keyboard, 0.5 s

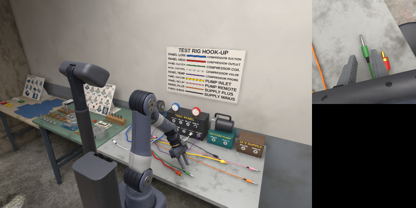R 146 766 843, 37 87 -33, -68 1 -74, 29. Base. Camera 1643, -1 41 91, 100 3 0

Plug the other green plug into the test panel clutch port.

> d6 f31 s6 q1
